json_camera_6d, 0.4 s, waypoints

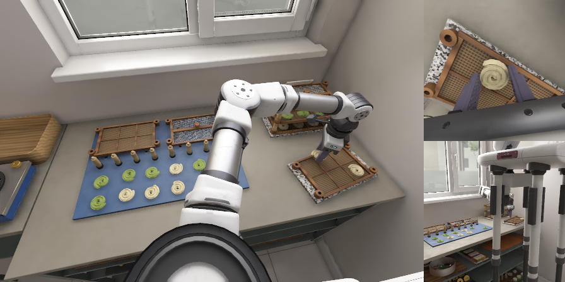R 405 48 708, 0 64 77, 40 -70 59, 44. Base. Head -10 50. Camera 1402, 0 -64 -77
{"arm": {"position": [0.405, 0.048, 0.708], "rotation": [-0.918, -0.305, 0.253, 0.396, -0.702, 0.592], "gripper": 0.044}, "base": [0.000, 0.000, 0.000], "head": [-0.176, 0.878]}

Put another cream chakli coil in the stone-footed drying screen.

{"arm": {"position": [0.498, 0.034, 0.724], "rotation": [-0.918, -0.303, 0.254, 0.396, -0.706, 0.587], "gripper": 0.042}, "base": [0.000, 0.000, 0.000], "head": [-0.175, 0.878]}
